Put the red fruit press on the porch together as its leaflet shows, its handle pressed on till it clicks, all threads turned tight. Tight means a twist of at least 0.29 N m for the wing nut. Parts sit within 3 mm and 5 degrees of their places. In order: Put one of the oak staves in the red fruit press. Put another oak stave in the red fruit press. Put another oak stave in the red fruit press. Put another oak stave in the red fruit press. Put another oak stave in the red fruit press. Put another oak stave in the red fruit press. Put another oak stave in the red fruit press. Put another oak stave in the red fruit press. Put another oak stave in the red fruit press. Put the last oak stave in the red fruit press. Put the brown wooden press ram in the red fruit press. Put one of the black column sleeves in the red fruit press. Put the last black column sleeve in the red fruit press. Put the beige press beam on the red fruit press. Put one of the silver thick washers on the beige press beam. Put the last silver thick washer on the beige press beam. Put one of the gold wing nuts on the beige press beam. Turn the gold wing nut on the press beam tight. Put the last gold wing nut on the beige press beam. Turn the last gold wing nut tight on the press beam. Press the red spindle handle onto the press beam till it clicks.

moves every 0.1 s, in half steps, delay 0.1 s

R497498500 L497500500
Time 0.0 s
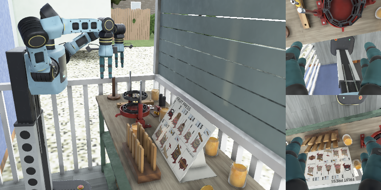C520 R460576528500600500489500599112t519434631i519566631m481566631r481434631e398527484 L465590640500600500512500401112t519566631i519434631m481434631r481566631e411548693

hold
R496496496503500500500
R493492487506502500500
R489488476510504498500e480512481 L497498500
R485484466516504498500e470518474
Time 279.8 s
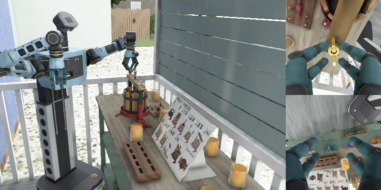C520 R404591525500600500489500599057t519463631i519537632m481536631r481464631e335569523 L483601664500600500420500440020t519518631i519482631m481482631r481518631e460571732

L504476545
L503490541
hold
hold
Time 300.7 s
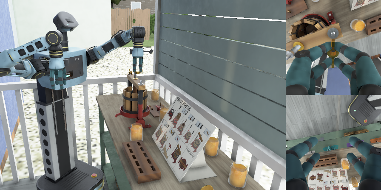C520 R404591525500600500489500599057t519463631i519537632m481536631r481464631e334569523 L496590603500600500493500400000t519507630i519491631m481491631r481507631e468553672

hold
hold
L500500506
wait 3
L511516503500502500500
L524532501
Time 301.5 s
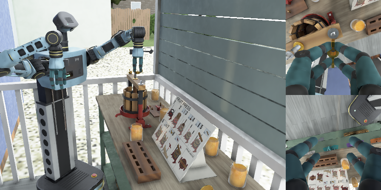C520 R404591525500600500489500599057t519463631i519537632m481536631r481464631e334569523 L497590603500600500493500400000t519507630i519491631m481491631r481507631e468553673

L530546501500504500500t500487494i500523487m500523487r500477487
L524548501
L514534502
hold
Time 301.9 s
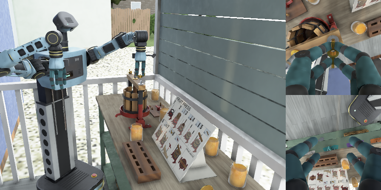C520 R404591525500600500489500599057t519463631i519537632m481536631r481464631e334569523 L501598603500600500491500400000t519507630i519491631m481491631r481507631e470557672

hold
hold
hold
L499502504500498500500
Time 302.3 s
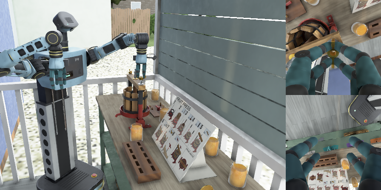C520 R403591525500600500489500599057t519463631i519537632m481536631r481464631e334569523 L502599603500600500491500400000t519507630i519491631m481491631r481507631e470557672

L499506504
L499510504500498500500e499498499
L499514504
L499518504
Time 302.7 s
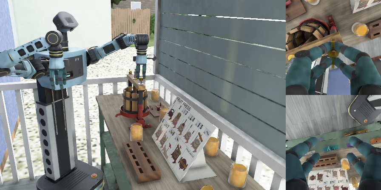C520 R404591525500600500489500599057t519463631i519537632m481536631r481464631e334569523 L502601603500600500492500400000t519507630i519491631m481491631r481507631e470557672

L499522504
L497520503500506500500
L499512501500514500500
L499506501500528500500
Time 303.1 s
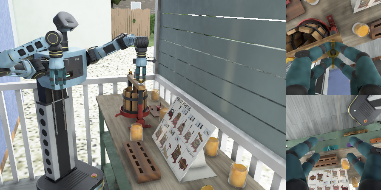C520 R404591525500600500489500599057t519463631i519537632m481536631r481464631e334569523 L502604603500600500490500400000t519508630i519491631m481491631r481507631e470557673

L499502504500544500500
L499502504500562500500
L499502504500574500500
L499500504500578500500
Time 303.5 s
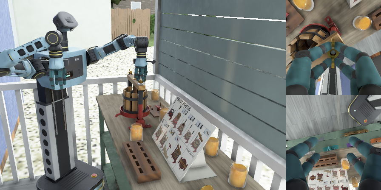C520 R403591525500600500489500599057t519463631i519537632m481536631r481464631e334569523 L502604603500600501463501407000t519507630i519491631m481491631r481507631e471559673

L499500504500574500500
L499498504499560501500
L499498504499544501500
L499498504500526500500
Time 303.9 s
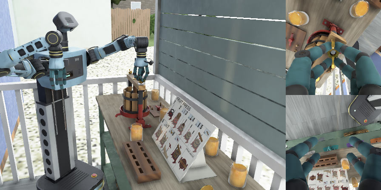C520 R404591525500600500489500599057t519463631i519537632m481536631r481464631e334569523 L502604603500600500427500432000t519507630i519491631m481491631r481507631e472560673

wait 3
Lt500490496i500518491m500518491r500482491
Lt500497498i500506497m500506497r500494497
Lt500501500i500499500m500499500r500501500
Lt500503500i500497500m500497500r500503500
Lt500505500i500495500m500495500r500505500
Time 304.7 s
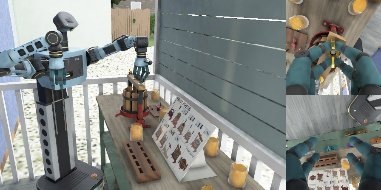C520 R404591525500600500489500599057t519463631i519537632m481536631r481464631e334569523 L502604603500600501423500436003t519509631i519490631m481490631r481509631e472560673

Lt500509500i500491500m500491500r500510499
Li500493500m500493500r500508499
Lt500505500i500496500m500496500r500505500
L497494503t500501500
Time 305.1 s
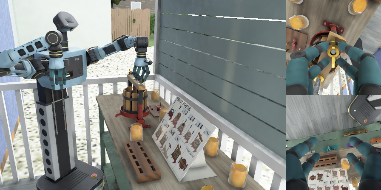C520 R404591525500600500489500599057t519463631i519537632m481536631r481464631e334569523 L502604603500600501423500436019t519518631i519482631m481482631r481517631e472560673

L499476507
L499458516
L501460534
L503476549
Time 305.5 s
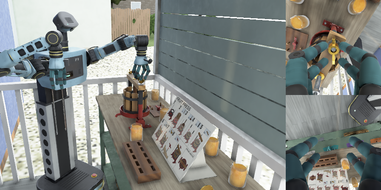C520 R404591525500600500489500599057t519463631i519537632m481536631r481464631e334569523 L502601604500600500423500436020t519518631i519482631m481482631r481518631e471559673

L503490544e502492535
L502498527
hold
hold
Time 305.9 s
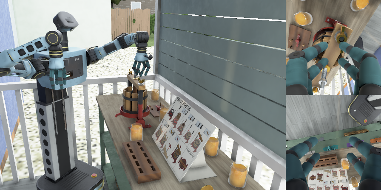C520 R404591525500600500489500599057t519463631i519537632m481536631r481464631e334569523 L502598610500600500423500436020t519518631i519482631m481482631r481518631e472557679

hold
hold
Lt500492502i500502502m500502502r500498502
Lt500477501i500503506m500503506r500497506
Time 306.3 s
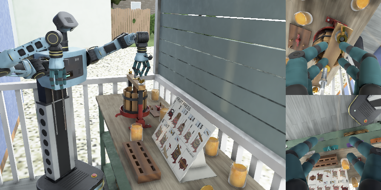C520 R404591525500600500489500599057t519463631i519537632m481536631r481464631e334569523 L502598610500600501423500436019t519518631i519482631m481482631r481518631e472557679

Lt500460494i500506508m500506508r500494507
Lt500456486i500507506m500507506r500493506
Lt500468486i500506503m500506503
Lt500475485m500504501
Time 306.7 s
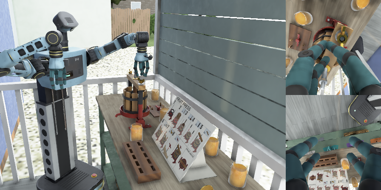C520 R404591525500600500489500599057t519463631i519537632m481536631r481464631e334569523 L502598610500600501423500436000t519486631i519476640m481487639r481513639e472557679

Lt500485490i500509500m500503500r500497500
Lt498493494i500514498m500502498r500498498
Lt492502498i500517490m500501490r500499490
Lt486513501i500519476m500500477r500500477
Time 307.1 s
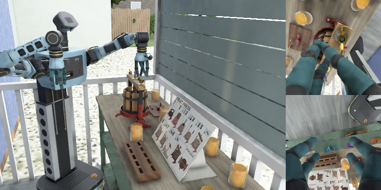C520 R404591525500600500489500599057t519463631i519537632m481536631r481464631e334569523 L502598610500600501423500436000t518482630i519472641m481491638r481509638e472557679

Lt485513500i500513468m500496470r500504470
Lt491513501i500509473m500495475r500505475
Lt497507500i500501482
Lt498505500i500498494m500499493r500501493
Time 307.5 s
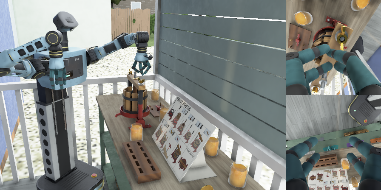C520 R404591525500600500489500599057t519463631i519537632m481536631r481464631e334569523 L502598610500600501423500436000t504495630i519487615m481490613r481510613e472557679

Lt498503501i500498497m500499497r500501497
L500500503i500500497
L510512498i500501497m500499499r500501499
L521524495
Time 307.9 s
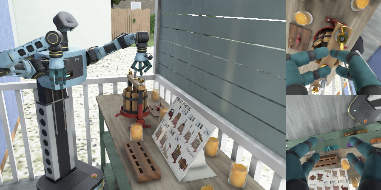C520 R404591525500600500489500599057t519463631i519537632m481536631r481464631e334569523 L502598610500600501423500436000t502501632i519486608m481488606r481512606e472558679

L528534485t499498500i500502498
L529534475t499499500i500501499
L519524460499498499500
L506512450499494499500
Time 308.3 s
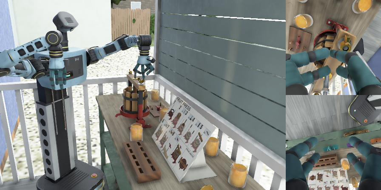C520 R404591525500600500489500599057t519463631i519537632m481536631r481464631e334569523 L507604607500600501423500436000t501500632i519487606m481488606r481513606e472561673

L484502449499490499500
L466500457499490499500
L451500473499490499500t500501501
L443500493499490499500
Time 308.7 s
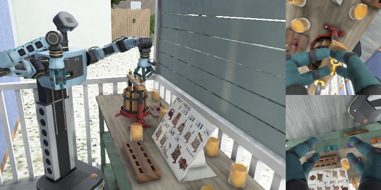C520 R404591525500600500489500599057t519463631i519537632m481536631r481464631e334569523 L505605598500600500427500432000t502498631i519487606m481488606r481513606e470561666

L444498519500490500500
L452498540499490501500t499504501
L472498556499490501500
L495500561499490501500t498503501e507492556
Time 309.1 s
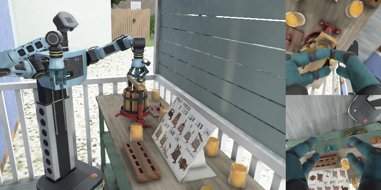C520 R404591525500600500489500599057t519463631i519537632m481536631r481464631e334569523 L496605601501600500431500427000t502499633i519487606m481488606r481513606e472559675

L521500556501490501500
L541500544501490501500t499499499
L553500523501490501500t499499499
L558500503500490500500t499498499
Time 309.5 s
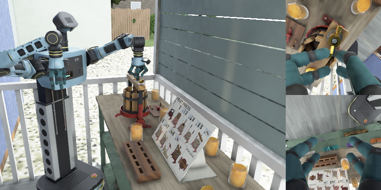C520 R403591525500600500489500599057t519463631i519537632m481536631r481464631e334569523 L499605609500600500436500423001t501504634i519487606m481488606r481513606e472559680

L550500479500490500500t499495498
L538502459500490500500
L515504446501490499500t500495498
L493504444500490497500t500496498
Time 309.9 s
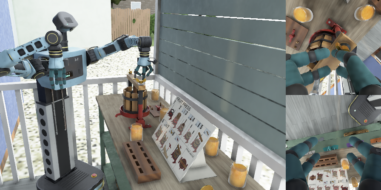C520 R403591525500600500489500599057t519463631i519537632m481536631r481464631e335569523 L507605605499600500441500420000t501499632i519487606m481488606r481513606e471561670

L468502453500490497500
L448502467499490499500
L439500492499490499500t499502501
L440498517500490500500t499504501
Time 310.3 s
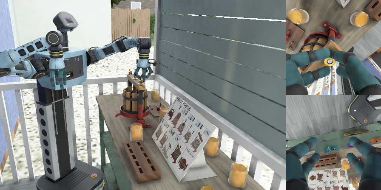C520 R404591525500600500489500599057t519463631i519537632m481536631r481464631e334569523 L503605597500600500446500416000t501495630i519487606m481488606r481513606e470560667

L452498540500490500500
L470498555499490501500t499504501
L496500560499490501500
L519500559500490503500t499501500
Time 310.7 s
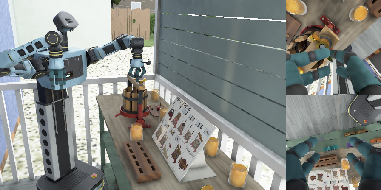C520 R403591525500600500489500599057t519463631i519537632m481536631r481464631e334569523 L495605603501600500451500413000t501501633i519487606m481488606r481513606e472558678

L539500546501490501500
L552500527501490501500t500497499
L557500501500490500500e498504468
L553502479500490500500
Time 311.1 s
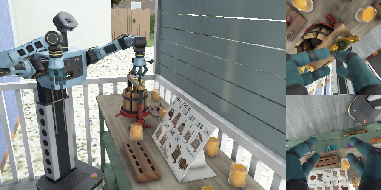C520 R403591525500600500489500599057t519463631i519537632m481536631r481464631e334569523 L502605609500600500456500410001t501504634i519487606m481488606r481513606e473559679

L538502459500490500500t500494498
L521502448501490499500t500495498
L494504445500490497500
L470502450500490497500
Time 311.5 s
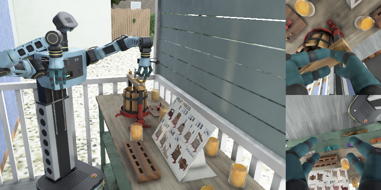C520 R404591525500600500489500599057t519463631i519537632m481536631r481464631e335569523 L508605603499600501462500408000t501496631i519487606m481488606r481513606e470561668

L448500467499490499500t499503501
L439498489499490499500t499504501
L441498516499490499500t499505502
L450498538500490500500
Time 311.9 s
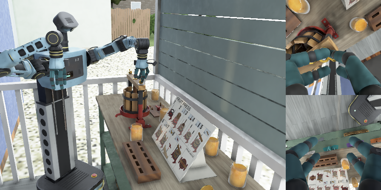C520 R404591525500600500489500599057t519463631i519537632m481536631r481464631e334569523 L500606597501600500468500405000t501497631i519487606m481488606r481513606e470559669

L470500555500490503500t499503501
L492500561500490503500
L519500556500490503500
L539500546500490500500
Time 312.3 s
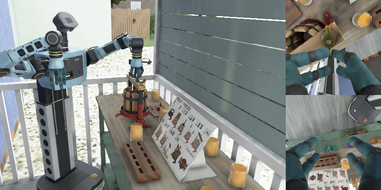C520 R403591525500600500489500599057t519463631i519537632m481536631r481464631e334569523 L495606605501600500473500404000t501503634i519487606m481488606r481513606e472558679

L553500525500490500500
L558500505500490500500t500496498
L552500480500490500500t500495498
L541502462500490500500t500494498
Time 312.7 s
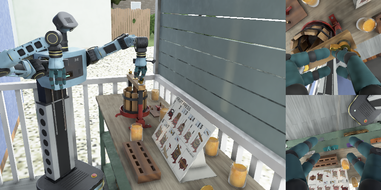C520 R403591525500600500489500599057t519463631i519537632m481536631r481464631e334569523 L502605609500600500478500402000t501504634i519487606m481488606r481513606e472559679

L521504448501490499500t500496498
L496504444501490499500
L469500451500490497500t500502500
L450500466499490499500
